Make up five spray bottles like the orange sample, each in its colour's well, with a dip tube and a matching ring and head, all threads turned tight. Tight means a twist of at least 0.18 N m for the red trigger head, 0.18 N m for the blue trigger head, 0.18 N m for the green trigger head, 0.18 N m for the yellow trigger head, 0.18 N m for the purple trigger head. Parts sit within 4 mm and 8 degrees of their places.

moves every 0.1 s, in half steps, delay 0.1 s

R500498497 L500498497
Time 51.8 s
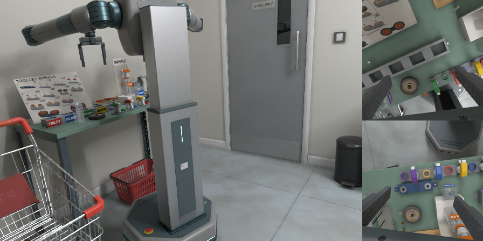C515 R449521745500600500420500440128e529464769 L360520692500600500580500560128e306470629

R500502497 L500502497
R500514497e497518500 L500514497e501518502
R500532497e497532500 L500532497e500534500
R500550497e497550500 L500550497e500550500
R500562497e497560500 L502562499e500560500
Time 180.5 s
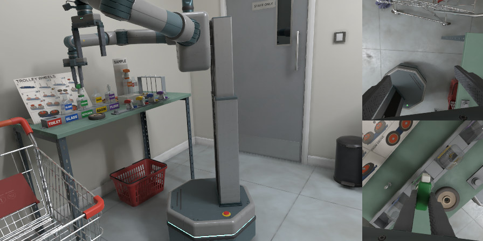C515 R340549665500600500598500479023e403477723 L399504564500600500410500543128e450460500

R504502502500568500500
hold
hold
hold
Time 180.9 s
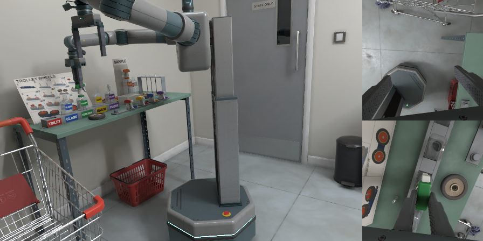C515 R340549665500600500588500452023e403477723 L399504564500600500410500543128e450460500

hold
hold
R503502503500502500529
hold
hold
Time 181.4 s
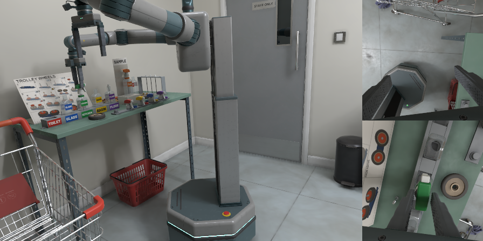C515 R340549665500600500587500451049e403477723 L399504564500600500410500543128e450460500

R504496502500500500500
R504484502500496500500
R504464502500488500500
R503452503500468500500
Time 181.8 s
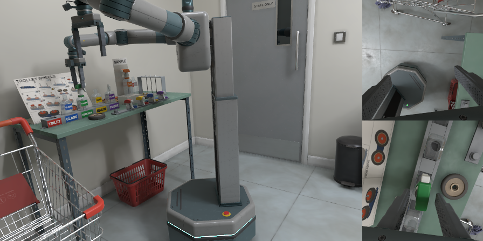C515 R340548665500600500588500452052e403476723 L399504564500600500410500543128e450460500

R503454503500442500500
R503466503500410500500
R501480502500382500500
R501492502500362500500
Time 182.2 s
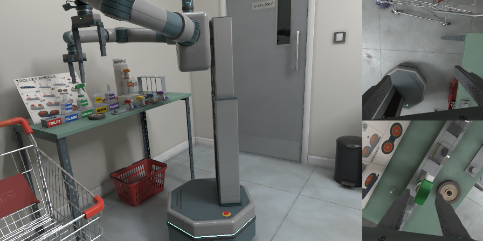C515 R340542665500600500600500493052e403474723 L399504564500600500410500543128e450460500

R504496502500350500500
R504498502500346500500
R504498502500344500500
R503498503500344500500
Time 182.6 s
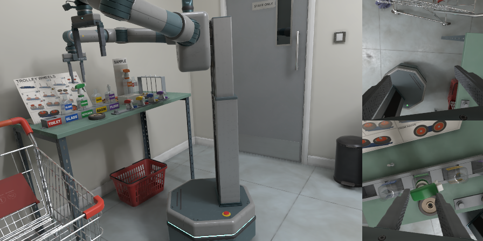C515 R340542665500600500579500561052e403474723 L399504564500600500410500543128e450460500

R501498502500344500500
R501498502500344500500
R503498503498344501500
R503498503498344501500
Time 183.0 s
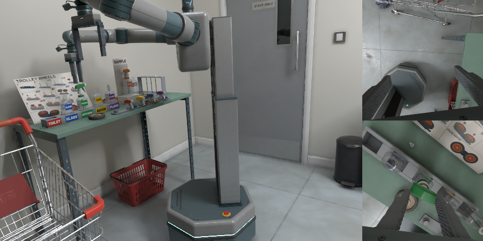C515 R340542665500600500506500600052e403475722 L399504564500600500410500543128e450460500

R503498503500344500500
R504498502500344500500
R504498502500344500500
R504498502500344500500
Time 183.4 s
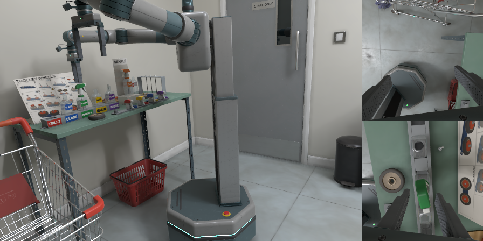C515 R340541665500600500421500561052e403476723 L399504564500600500410500543128e450460500

R503498503500344500500
R503500503500344500500
R503500503500344500500
R503498503500344500500
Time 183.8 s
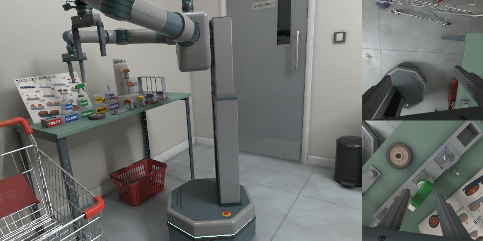C515 R340542665500600500402500479052e403477723 L399504564500600500410500543128e450460500

R503498503500344500500
R503498500500344500500
R503498500500344500500
R503498500500344500500
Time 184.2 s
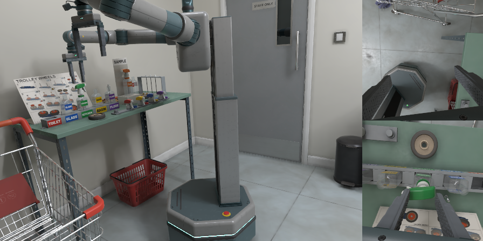C515 R340542665500600500443500418052e403477723 L399504564500600500410500543128e450460500

R503496503500344500500
R503502503500354500500
R503510503500370500500
R503526503500398500500
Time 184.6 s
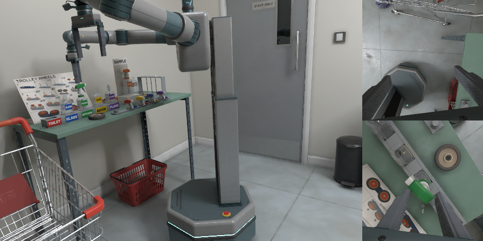C515 R340542665500600500531500405052e403478723 L399504564500600500410500543128e450460500

R503542503500428500500
R503546503500458500500
R504532502
R504514502500492500460
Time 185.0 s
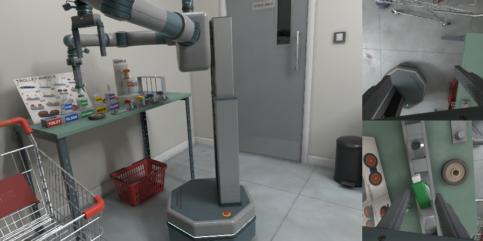C515 R340548665500600500559500419052e403481723 L399504564500600500410500543128e450460500

R504502502500498500460
R504500502500500500460
R501498502500500500477
hold
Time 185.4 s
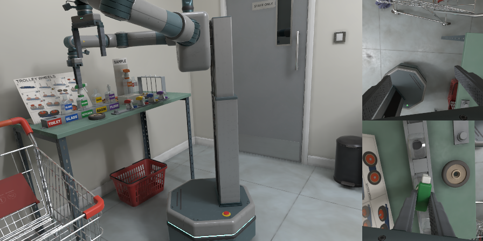C515 R340549665500600500560500420023e403482723 L399504564500600500410500543128e450460500

hold
R503498503498514501500
R504500502498538501500
R504500502498572501500
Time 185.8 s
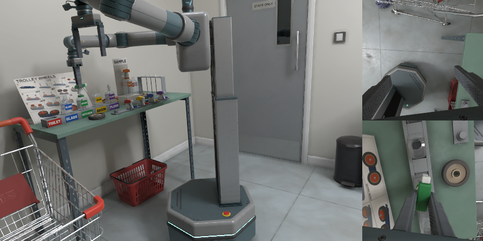C515 R340549665500600500555500416023e403482723 L399504564500600500410500543128e450460500

R504500502500606500500
R501500502500630500500
R501500502500642500500
R503500503500648500500
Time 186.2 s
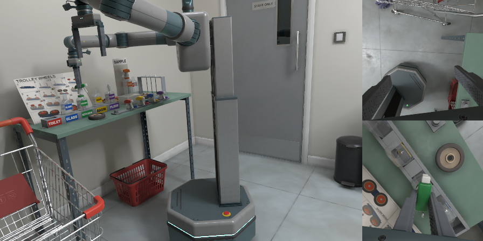C515 R340549665500600500494500400023e403482723 L399504564500600500410500543128e450460500

R503500503500650500500e499498493
R503500503500650500500
R503500503500650500500
R503500503500652500500
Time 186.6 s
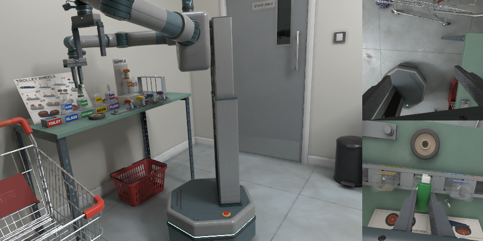C515 R340549665500600500423500437023e403482723 L399504564500600500410500543128e450460500

R503500503500652500500
R503500503500652500500
R503500503502650499500
R504500505502650499500
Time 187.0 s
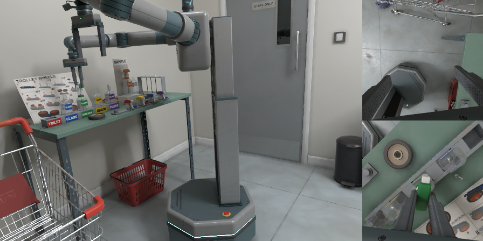C515 R340550665500600500401500515023e403482723 L399504564500600500410500543128e450460500

R503500503502650499500
R504500505500652500500
R504500505500652500500
R505500503500652500500
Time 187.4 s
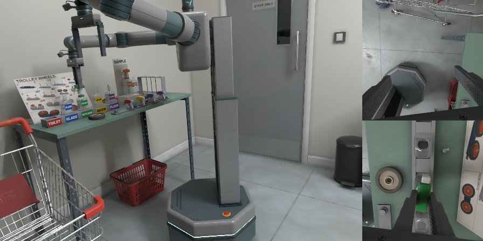C515 R340550665500600500445500583023e403482724 L399504564500600500410500543128e450460500

R504500502502650499500
R504500502502650499500
R504500502500650497500
R504500502499652498500
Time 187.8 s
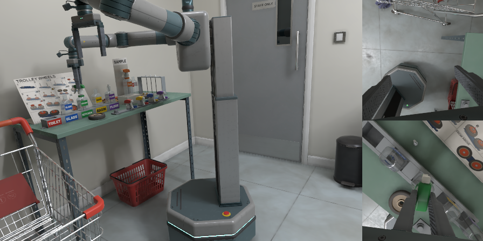C515 R340550665500600500525500597023e403482723 L399504564500600500410500543128e450460500

R504500502499652498500e500496490
R504500502499652498500
R504500502499650498500
R503500500499650498500
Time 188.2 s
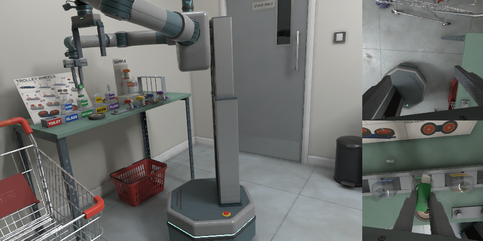C515 R340550665500600500583500555023e403481723 L399504564500600500410500543128e450460500

R503500500499650498500
R503500500500640500500
R503500500500620500500
R503500500500588500500
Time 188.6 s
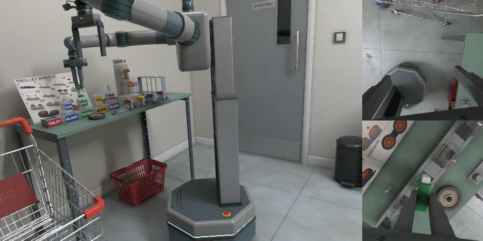C515 R340550665500600501596500471023e403480723 L399504564500600500410500543128e450460500

R503500500499552498500
hold
hold
hold
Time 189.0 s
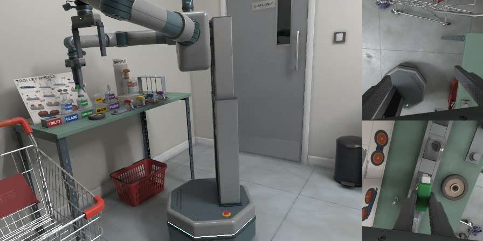C515 R340550665500600501587500450023e403480723 L399504564500600500410500543128e450460500

hold
R503500500498500501529
hold
hold
R503496503
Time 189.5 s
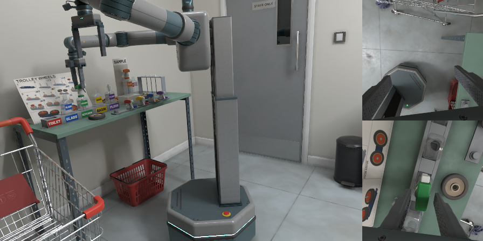C515 R340550665500600500587500450052e403481723 L399504564500600500410500543128e450460500

R503492503500498500500
R503474503500492500500
R501456502500480500500
R501452502500454500500
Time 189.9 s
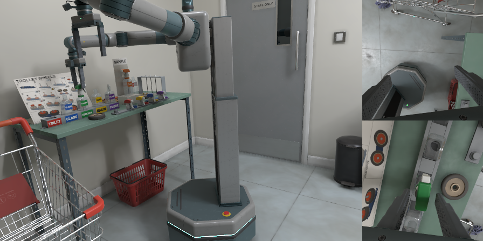C515 R340549665500600500588500452052e403479723 L399504564500600500410500543128e450460500

R504460502500426500500
R503474503500394500500
R503484503500370500500
R503494503500356500500
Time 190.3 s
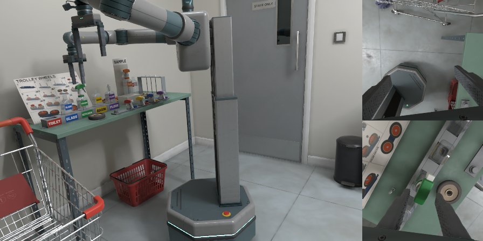C515 R340543665500600500600500492052e403477723 L399504564500600500410500543128e450460500

R503498503500348500500
R503498503500346500500
R503498503500344500500
R504498502500344500500
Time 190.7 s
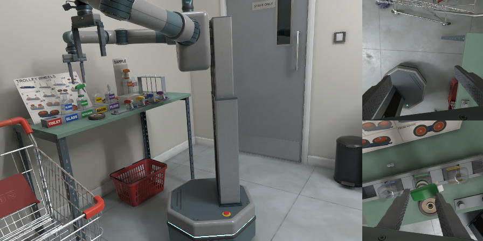C515 R340542665500600500573500569052e403477723 L399504564500600500410500543128e450460500

R504498502500344500500
R503498500500344500500
R501498502498344501500
R501498502497344500500
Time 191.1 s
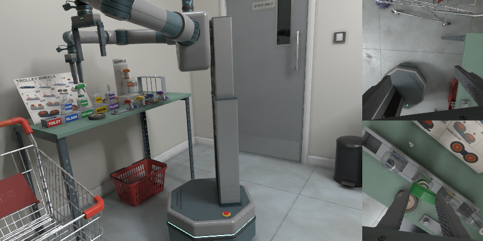C515 R340542665500600501495499600052e403477723 L399504564500600500410500543128e450460500

R503498503500344500500
R503498503500344500500
R504498502500344500500
R504498502500344500500
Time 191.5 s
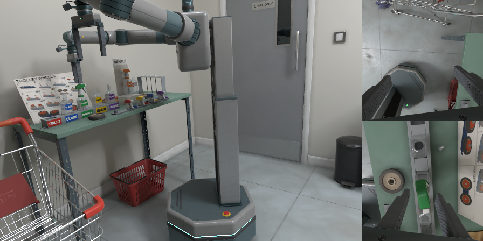C515 R340542665500600500421500561052e403478723 L399504564500600500410500543128e450460500

R503498503500344500500
R503498503500344500500
R503498503500344500500
R503498503500344500500
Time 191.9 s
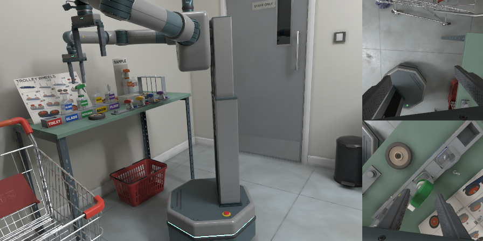C515 R340542665500600500400500490052e403478723 L399504564500600500410500543128e450460500

R503498503500344500500
R503498503500344500500
R504498502500344500500
R504498502500344500500
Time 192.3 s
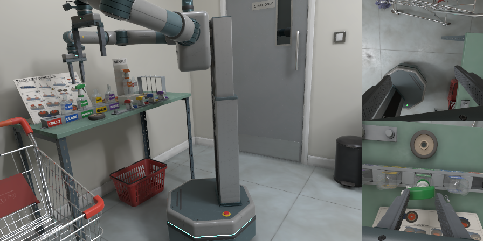C515 R340542665500600500452500412052e403478723 L399504564500600500410500543128e450460500

R503500500500346500500
R501508502500360500500
R501518502500380500500
R503534503500412500500
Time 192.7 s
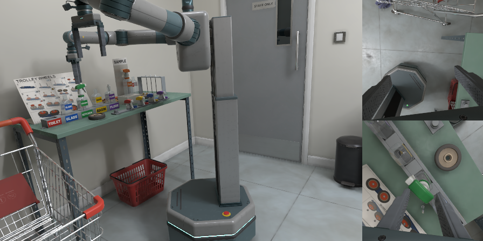C515 R340543665500600500531500405052e403479723 L399504564500600500410500543128e450460500

R504546502500442500500
R504540502
R503522503500486500460
R503508503500496500460
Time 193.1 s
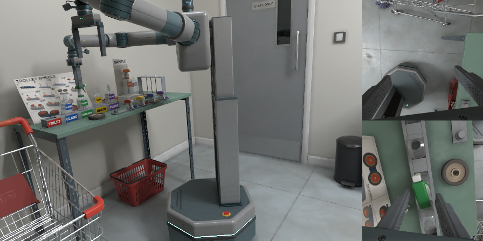C515 R340549665500600500559500419052e403482723 L399504564500600500410500543128e450460500

R503500503500500500465
hold
R504500502500504500500
R503500503500524500500
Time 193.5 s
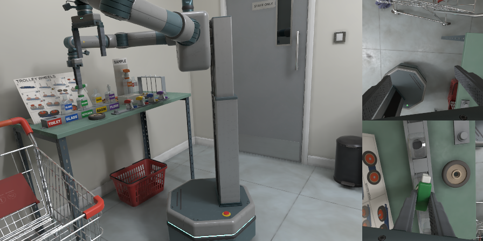C515 R340550665500600500560500420023e403483723 L399504564500600500410500543128e450460500

R503500503500552500500
R503500503500590500500
R501500502500620500500
R501500502500640500500
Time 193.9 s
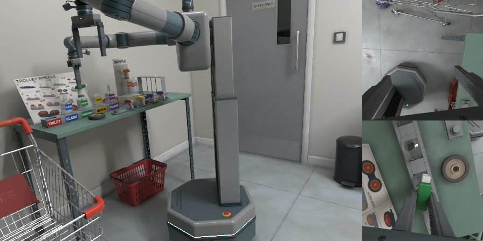C515 R340550665500600500533500406023e403483723 L399504564500600500410500543128e450460500

R503500503500646500500
R503500503500650500500
R503500503500650500500
R503500503500650500500
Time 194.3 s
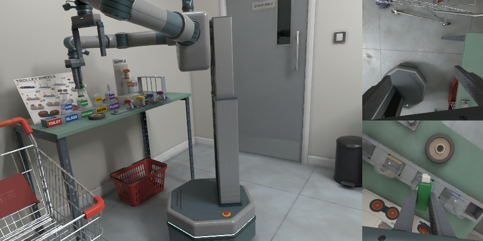C515 R340550665500600500455500411023e403483723 L399504564500600500410500543128e450460500

R503500503500650500500
R503500503501652502500
R503500503500652500500
R503500503500652500500
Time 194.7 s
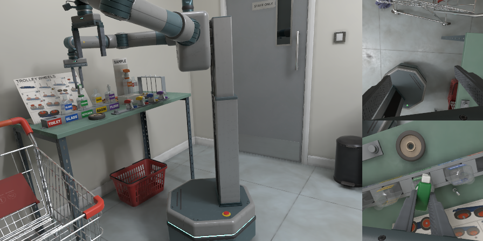C515 R340550665500600500404500473023e403483723 L399504564500600500410500543128e450460500

R503500503500650500500
R503500503502650499500
R504500502502650499500
R504500502502652499500
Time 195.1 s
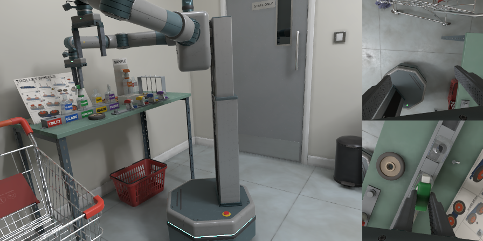C515 R340550665500600500415500553023e403484723 L399504564500600500410500543128e450460500

R504500502502652499500
R504500502500652500500
R504500502500650500500
R504500502500650500500
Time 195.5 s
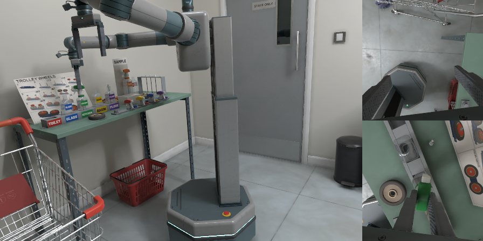C515 R340550665500600500473500596023e403484723 L399504564500600500410500543128e450460500

R504500502499650498500e498498491
R504500502499652498500
R504500502499652498500
R504500502499652498500
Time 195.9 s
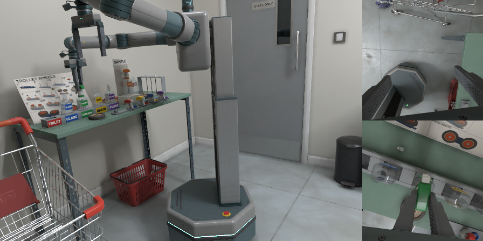C515 R340550665500600500553500585023e403483723 L399504564500600500410500543128e450460500

R504500502499650498500
R503500500499650498500
R503500500499648498500
R503500500499630498500
